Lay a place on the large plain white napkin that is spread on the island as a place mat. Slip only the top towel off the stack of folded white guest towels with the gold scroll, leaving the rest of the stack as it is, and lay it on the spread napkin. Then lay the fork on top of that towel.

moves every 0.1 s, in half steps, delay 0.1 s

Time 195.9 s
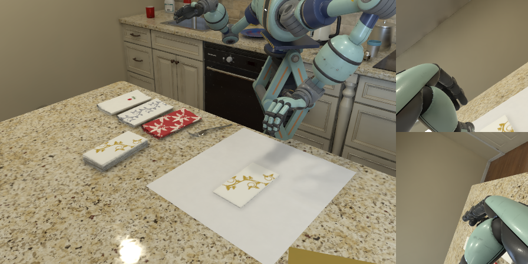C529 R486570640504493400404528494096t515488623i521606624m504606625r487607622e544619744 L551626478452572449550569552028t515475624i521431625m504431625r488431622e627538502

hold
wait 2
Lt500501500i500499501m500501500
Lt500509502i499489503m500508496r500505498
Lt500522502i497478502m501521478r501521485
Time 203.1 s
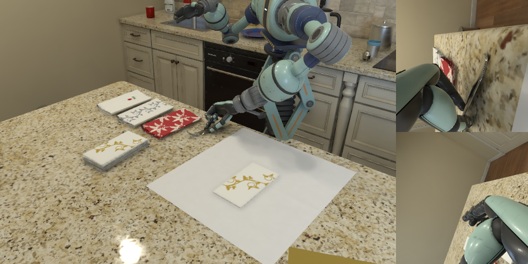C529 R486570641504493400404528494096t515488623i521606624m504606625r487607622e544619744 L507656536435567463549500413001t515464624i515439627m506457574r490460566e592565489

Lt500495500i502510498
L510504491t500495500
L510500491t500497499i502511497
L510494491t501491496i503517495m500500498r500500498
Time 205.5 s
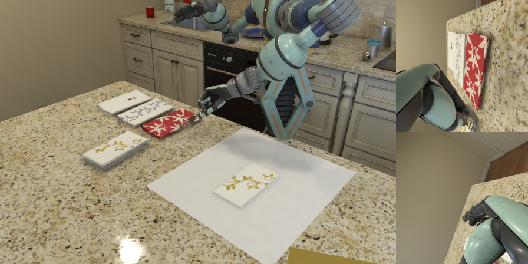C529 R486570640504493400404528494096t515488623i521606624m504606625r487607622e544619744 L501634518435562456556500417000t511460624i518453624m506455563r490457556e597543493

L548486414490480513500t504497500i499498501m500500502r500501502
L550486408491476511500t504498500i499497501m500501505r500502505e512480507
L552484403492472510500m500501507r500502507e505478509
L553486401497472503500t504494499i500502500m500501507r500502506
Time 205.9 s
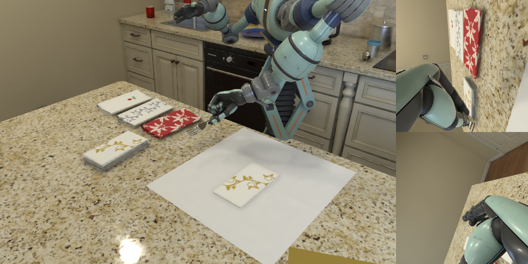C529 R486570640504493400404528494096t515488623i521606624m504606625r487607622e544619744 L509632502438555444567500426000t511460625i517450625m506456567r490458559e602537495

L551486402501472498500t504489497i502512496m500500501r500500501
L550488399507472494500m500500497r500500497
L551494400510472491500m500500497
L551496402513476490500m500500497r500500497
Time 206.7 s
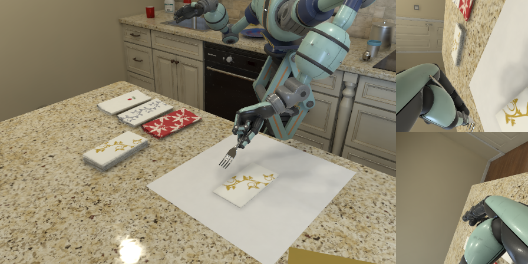C529 R486570640504493400404528494096t515488623i521606624m504606625r487607622e544619744 L528630462463566434588500452000t511459625i517450625m506457565r490458558e612529500

L537518435t504491497i501507497m500500503r500500503
L526534452m500499499r500499500
L516548470t504490497i501508497r500499498
L510552487t504489497i502512496m500500497r500499497
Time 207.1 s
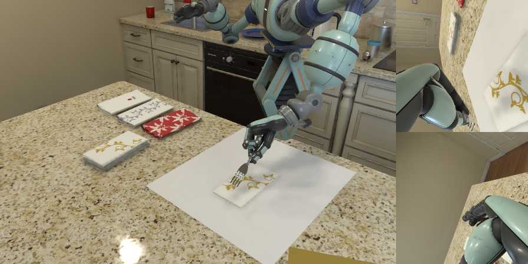C529 R486570640504493400404528494096t515488623i521606624m504606625r487607622e544619744 L534635450465567434588500453000t512458624i517451625m506456567r490458560e611533498

L506548496t504491497i502510496m500500497
L504542502r500499497
L501534503m500499498
L501526509i501507498
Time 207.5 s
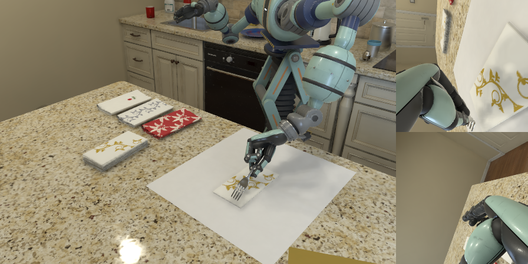C529 R486570640504493400404528494096t515488623i521606624m504606625r487607622e544619744 L535646449465567434588500453000t511459624i518451625m506456564r490457556e607542494

L499520513
L498518516
L497518518i501511496
L500516517i500508497
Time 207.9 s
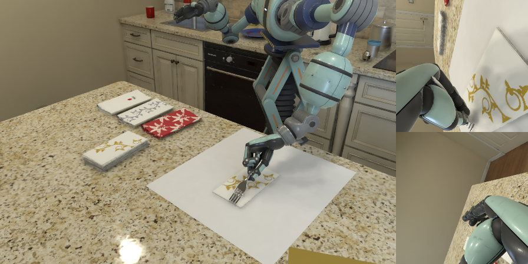C529 R486570640504493400404528494096t515488623i521606624m504606625r487607622e544619744 L534650452465567434589500454000t511458624i518450625m506455563r490457556e606544493

L500516515t504494499i500504499m500500501r500500501
L498514514t505490497i502510496m500501503r500501503
L499512513t505488497i502511496m500501505r500502504
L500506506t504493498i500504498
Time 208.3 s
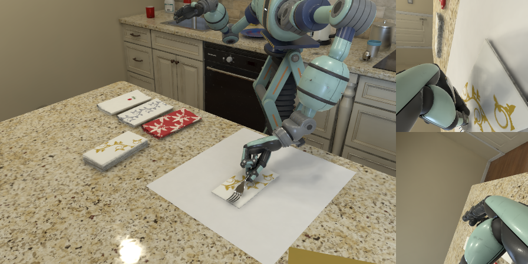C529 R486570640504493400404528494096t515488623i521606624m504606625r487607622e544619744 L533653455465567434589500453000t511459624i518451625m506456566r490458559e606547492

Lt505490497i501510496m500500501r500500501
Lt504491497i500506498
L504500500t505490497i501508497m500500498r500499499
Li501510496m500499498r500499498
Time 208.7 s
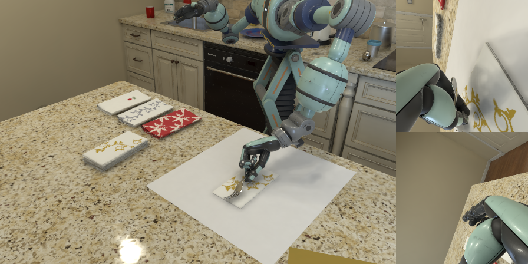C529 R486570640504493400404528494096t515488623i521606624m504606625r487607622e544619744 L533654456466567434589500454000t511458624i517450625m506456567r490458560e605547492

Lt504495499i500503499m500500499r500500499
Lt505490497i501510496
Li501507497m500500499r500500499
Lt505493498i501505498
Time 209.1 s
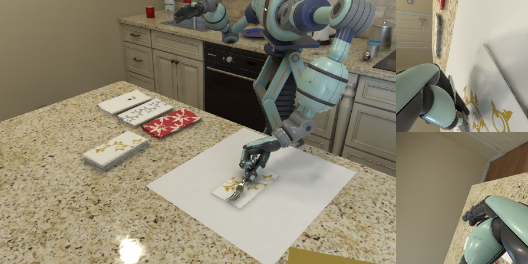C529 R486570640504493400404528494096t515488623i521606624m504606625r487607622e544619744 L533654456466567434589500453000t511459624i517451625m506456566r490458559e605547492

Lt505490497i501507497
Lm500500499
Lr500500499
Lm500500498
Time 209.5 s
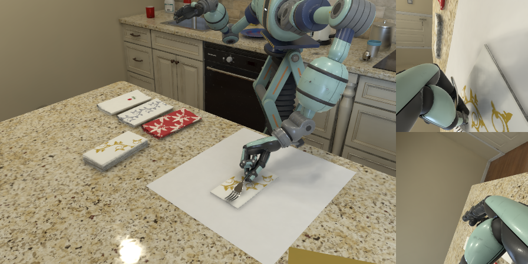C529 R486570640504493400404528494096t515488623i521606624m504606625r487607622e544619744 L533654456466567434589500453000t511458624i517450625m506456564r490458557e605547492

Lr500499499
hold
hold
Li502511496
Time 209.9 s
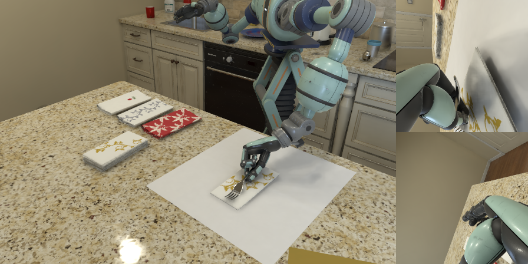C529 R486570640504493400404528494096t515488623i521606624m504606625r487607622e544619744 L533654456466567434589500453000t511458624i517450625m506456563r490457556e605547492

Lt505489497i502509497
Li502512496m500499500
Lt505490497i502510496
Lt505489497i501511496m500500501
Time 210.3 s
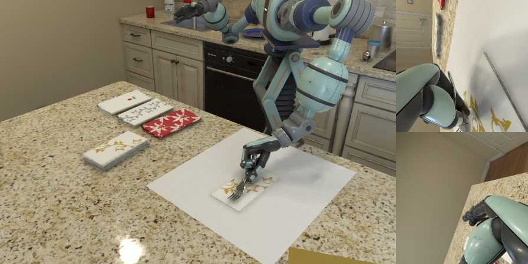C529 R486570640504493400404528494096t515488623i521606624m504606625r487607622e544619744 L533654456466567434589500453000t511459625i518452625m506455563r490457556e605547492

Lt504498500i498497501m500501504r500502504
Li498496501m500502507r500502506
Lm500501505r500502505
Lt505489496i502512495
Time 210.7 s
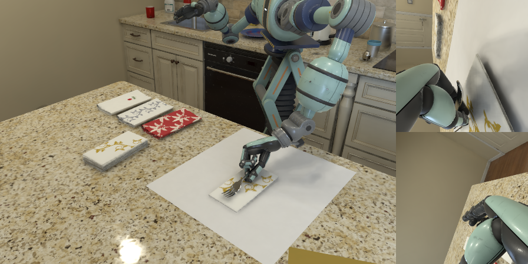C529 R486570640504493400404528494096t515488623i521606624m504606625r487607622e544619744 L533654456465567434589500453000t511459625i517449625m506457568r490459561e605547492

Li502509497m500499498r500500498
Li502512496m500500497
Lm500500497r500500497
Lm500500497r500499497
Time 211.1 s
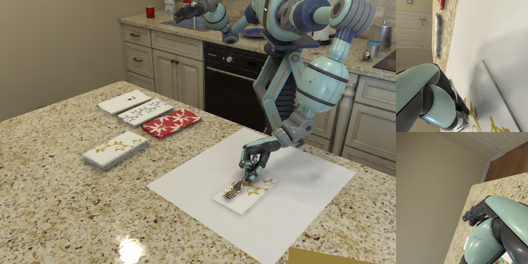C529 R486570640504493400404528494096t515488623i521606624m504606625r487607622e544619744 L533654456466567434589500453000t511459624i517451625m506456566r490459559e605547492

Lm500499498r500499498
Lt504496499i500499500m500500501r500499501
Lt504496500m500500504r500501503
Lt505492498i501504499r500501503
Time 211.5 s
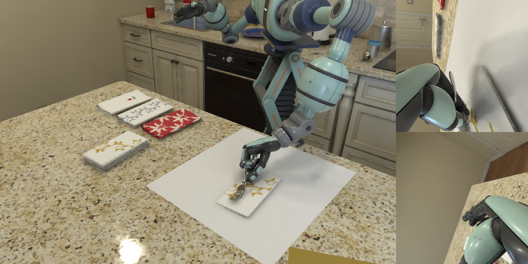C529 R486570640504493400404528494096t515488623i521606624m504606625r487607622e544619744 L533654456466567434589500453000t512460625i517449625m506456567r490458559e605547492

Lt504489497i501509497m500500499r500500499
Li502512496m500500497
Lt504490497r500499497
Lt504495499i500502499
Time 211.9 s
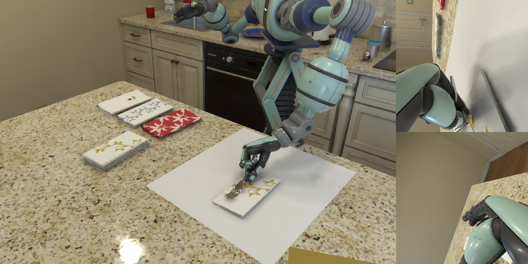C529 R486570640504493400404528494096t515488623i521606624m504606625r487607622e544619744 L533654456466567434589500453000t511459625i517451625m506456566r490458558e605547492

Lt504498499i499499500m500500502r500501502
Lt504493498i500504498m500500504r500501504
Lt504489497i502509497m500500501r500500502
Lm500500498r500499498
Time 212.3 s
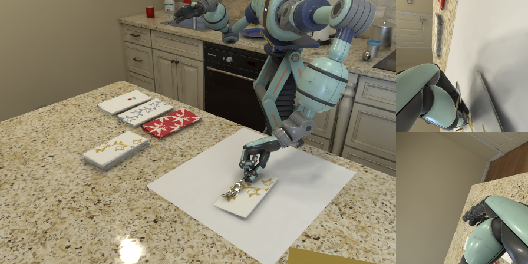C529 R486570640504493400404528494096t515488623i521606624m504606625r487607622e544619744 L533654456466567434589500453000t512459624i517449625m506456568r490459560e605547492

Li502512496
Lt503492497i500508497m500500497r500499497
Lt503494498i499505498m500499499r500500499
Lt504490497i501511496m500500501r500501501
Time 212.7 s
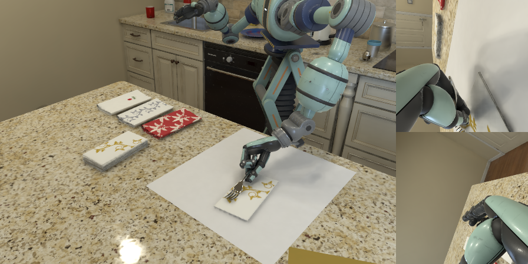C529 R486570640504493400404528494096t515488623i521606624m504606625r487607622e544619744 L533654456466567434589500453000t512459625i518451625m506456565r490458557e605547492

Lt503498500i499498501m500501505r500502505
Lm500501506r500501505
Lm500500505r500501505
Lt504490497i501508497m500500501r500500501
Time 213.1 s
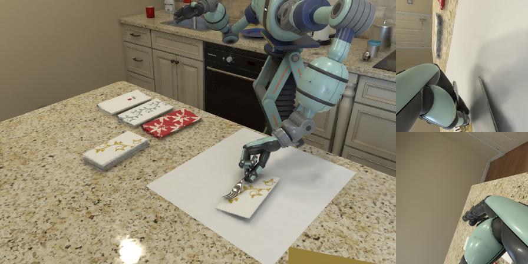C529 R486570640504493400404528494096t515488623i521606624m504606625r487607622e544619744 L533654456466567434589500453000t512460625i517448626m506457571r490459563e605547492

Lm500500498r500499498
Lt503489496i502513495m500500497r500500497
Li502509497m500500497r500500497
Li502512496m500500497r500499497
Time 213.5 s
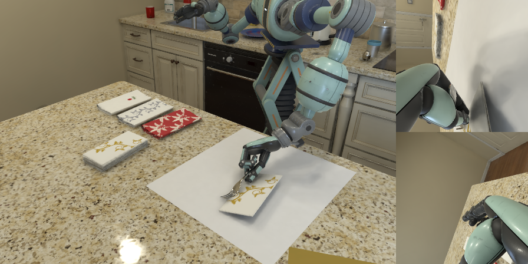C529 R486570640504493400404528494096t515488623i521606624m504606625r487607622e544619744 L533654456466567434589500453000t512459625i517450625m506456568r490459561e605547492

Lm500500497r500499497
Lm500500497
Lt504497500i500498501m500499499
Lm500500504r500501503
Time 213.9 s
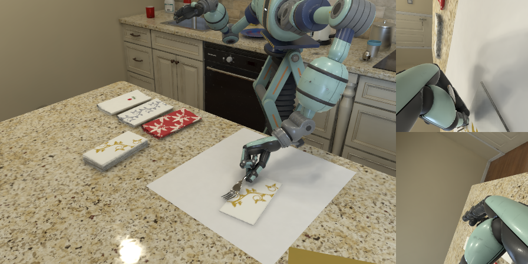C529 R486570640504493400404528494096t515488623i521606624m504606625r487607622e544619744 L533654456466567434589500453000t511460625i517452624m506456565r490458557e605547492

Lm500500506r500501506
Lt503493498i500503499m500500506r500501506
Lt503492498i501505499m500500503
Lr500500501
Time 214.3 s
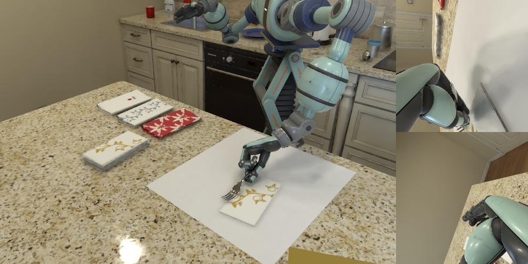C529 R486570640504493400404528494096t515488623i521606624m504606625r487607622e544619744 L533654456466567434589500453000t513459625i517449625m506456571r490460563e605547492

Lt503492498i501506498m500500499r500500499
Lt503491497i501508497m500500498r500499498
Lm500500497r500500497
Lm500500497r500500497
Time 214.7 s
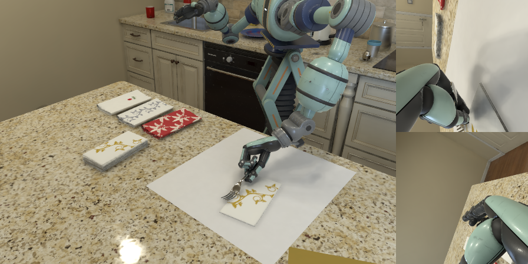C529 R486570640504493400404528494096t515488623i521606624m504606625r487607622e544619744 L533654456466567434589500453000t513458625i518449625m506456569r490459562e605547492

Lt503490497m500500497r500499497
Li500509497m500500497r500499498
Lm500500497r500499498
Li502513496m500499498r500499498
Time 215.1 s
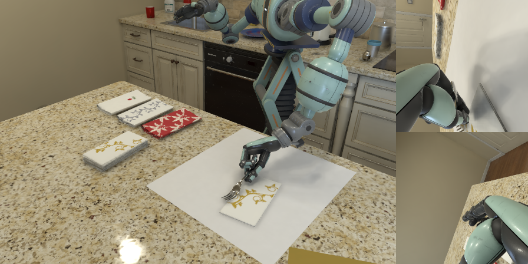C529 R486570640504493400404528494096t515488623i521606624m504606625r487607622e544619744 L533654456466567434589500453000t512458625i517449625m506456565r490458559e605547492

Lm500499498
Lt503494498i500504499
Lt504491497i500506498m500500501
hold
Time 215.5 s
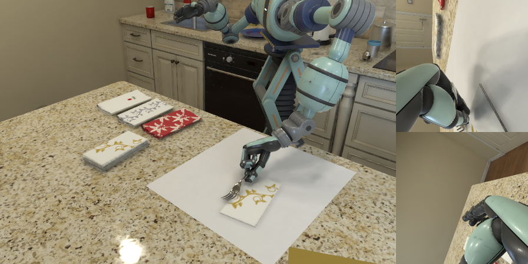C529 R486570640504493400404528494096t515488623i521606624m504606625r487607622e544619744 L533654456466567434589500453000t512459625i517449626m506455564r490457557e605547492

Lt504489497i502512496m500500501
Lt503494499i500504499m500500502r500501502
Lm500501503r500501504
L503496499t503494498m500501504r500501504
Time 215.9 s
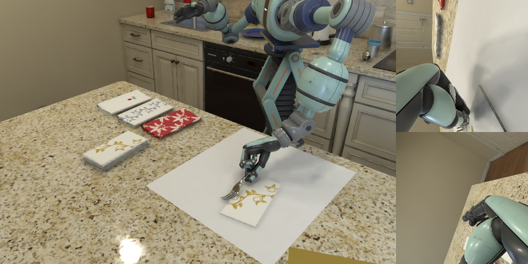C529 R486570640504493400404528494096t515488623i521606624m504606625r487607622e544619744 L533654456466567434589500453000t512459625i518449625m506456566r490458558e605547492

L503490499t503493498i500506498
L503484499
L503476499t503492498i501507498m500500499r500500499
L503468499t503489496i502512495m500500497r500500498
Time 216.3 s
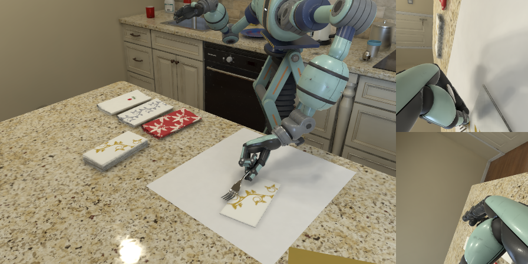C529 R486570640504493400404528494096t515488623i521606624m504606625r487607622e544619744 L533652456466567434589500453000t512459625i517449625m506456569r490459561e606546493

L504460500t503493498i501505498r500499497
L504456500t504492497i501506498m500500499r500500499
L503454499t504489497i501508497m500499499r500500499
L503464499i502512496m500499498r500500499
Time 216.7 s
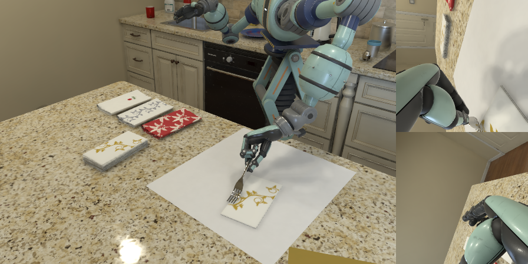C529 R486570640504493400404528494096t515488623i521606624m504606625r487607622e544619744 L533644456466567434589500454000t512458624i517449626m506456567r490458559e609540495

L503480499t504488496i503514494r500499498
Lt504486495i503516494m500500498r500499498
Lt503488496i501514495m500500498
Lt503490497i500510496
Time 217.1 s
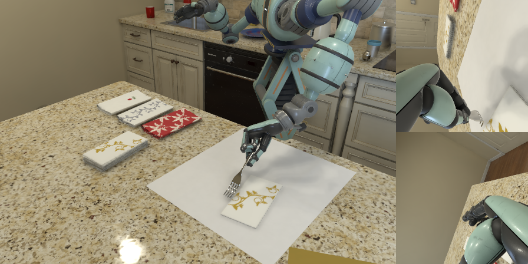C529 R486570640504493400404528494096t515488623i521606624m504606625r487607622e544619744 L533640456466567434589500453000t511457624i518452624m506455564r490457557e610537496

L506494491500498500500t506489497i502510496r500500499
L510484476500494500500t507486495i502511495
L515482458500488500500t507489497i501507497
L517490447500482500500t506499500i499495502m500500501r500500501
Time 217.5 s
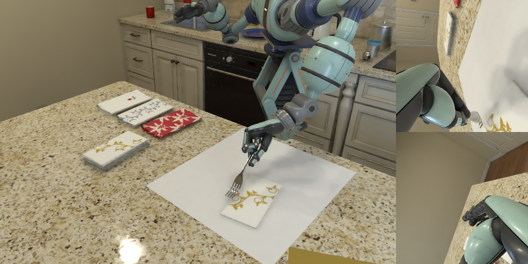C529 R486570640504493400404528494096t515488623i521606624m504606625r487607622e544619744 L534638453468567433590500456000t509457624i519454624m506455563r490457556e610536497

L517502448499482502500m500501505r500501505
L515514457499486502500i499497501m500501507r500502507
L514522471500490500500m500501507r500502506
L509528489t505497500m500500505r500501504
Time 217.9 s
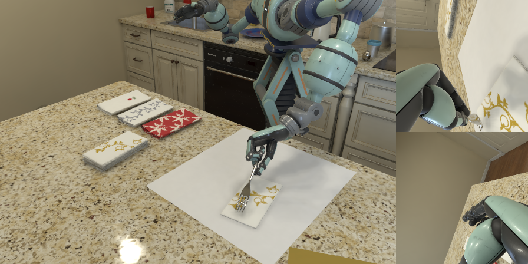C529 R486570640504493400404528494096t515488623i521606624m504606625r487607622e544619744 L537640443475567430594500466000t510459624i517451625m506457569r490459562e610538496

L507530503t505492498i501505498
L507530509t504487496i502511496m500500498r500499498
L509530510t504486495i502512495m500500497r500500497
L507530509t505483494i503515494m500500497r500500497
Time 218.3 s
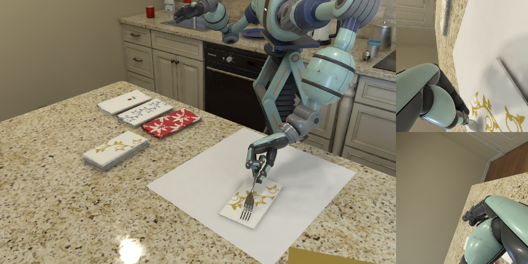C529 R486570640504493400404528494096t515488623i521606624m504606625r487607622e544619744 L538646444476567430595500468000t511458625i517450625m506457571r490459563e608542494

L506526507t505489497i502509497m500500497r500500497
L505524504t505487496i502511496m500500497
L503520503t505494499i501504499m500500497r500499498
L501516503t504499500i499499500m500499500r500499500
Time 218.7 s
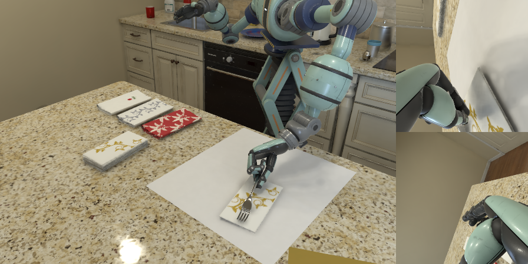C529 R486570640504493400404528494096t515488623i521606624m504606625r487607622e544619744 L538652445476567430595500468000t511458625i517450625m506457567r490459559e606546493

L502510501m500500503r500500503
Lm500500505r500501504
Lm500500504r500501504
L503500499m500500503
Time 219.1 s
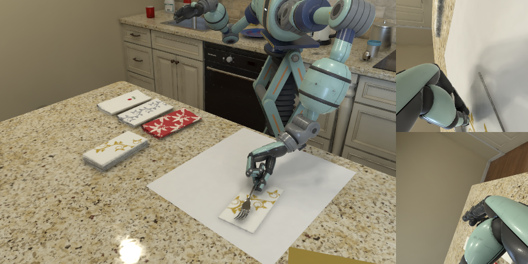C529 R486570640504493400404528494096t515488623i521606624m504606625r487607622e544619744 L538654445476567430595500468000t512460625i517450625m506456570r490459562e605548492

Lt504488496i502511496r500500502
Lt503497499i500499500m500500502
Lt503503500i499493502r500500501
Lt503517501i498478503r500500501
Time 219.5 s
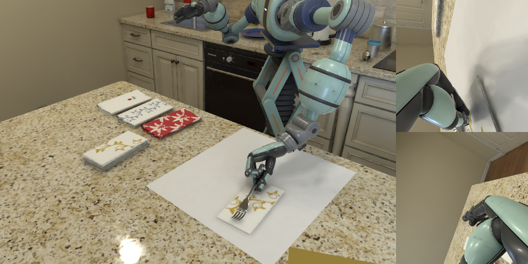C529 R486570640504493400404528494096t515488623i521606624m504606625r487607622e544619744 L538654445476567430595500468000t512461625i517451625m506456573r490459564e605548492

Lt504522500i498468501m500500501r500500501
Lt501526499i499472499
hold
Li500493498
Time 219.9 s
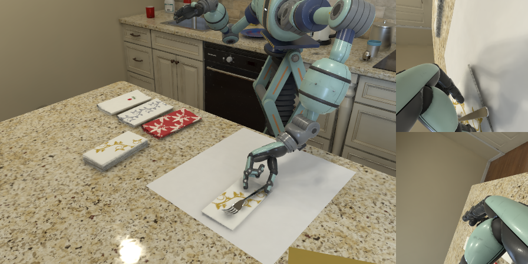C529 R486570640504493400404528494096t515488623i521606624m504606625r487607622e544619744 L538654445476567430595500468035t515487625i515418626m506456574r490459565e605548492

hold
hold
hold
hold
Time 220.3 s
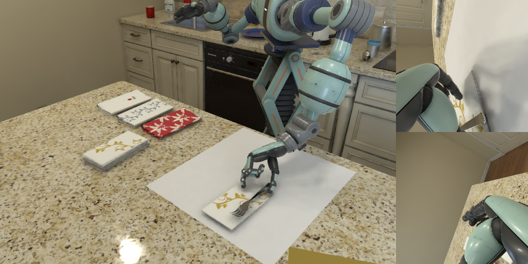C529 R486570640504493400404528494096t515488623i521606624m504606625r487607622e544619744 L538654445476567430595500468040t515491624i515416625m506456574r490459565e605548492

L504498500
hold
hold
L503498499
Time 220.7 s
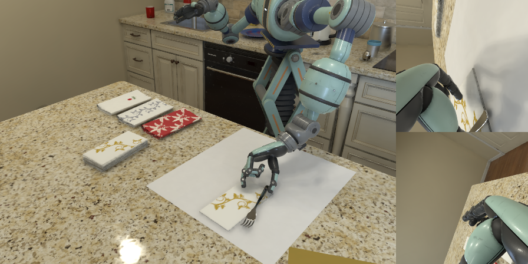C529 R486570640504493400404528494096t515488623i521606624m504606625r487607622e544619744 L538654445476567430595500468040t515491624i515416625m506456574r490459565e605548492

L503488499
L503472499
L506454502
L508440507
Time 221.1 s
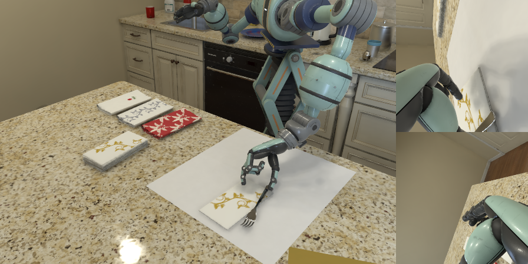C529 R486570640504493400404528494096t515488623i521606624m504606625r487607622e544619744 L538650446476567430595500468040t515491624i515416625m506456574r490459565e606546493

L513428520
L518420535
L521422545
L524430548
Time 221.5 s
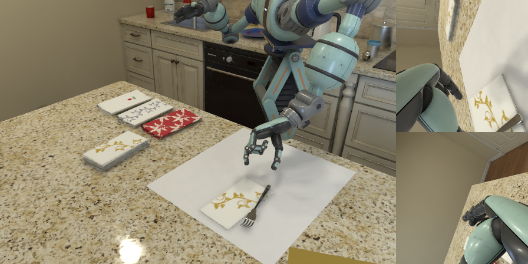C529 R486570640504493400404528494096t515488623i521606624m504606625r487607622e544619744 L541633453476567430595500468040t515491624i515416625m506456574r490459565e614530500

L525438545
L523446539
L519454534
L515462528
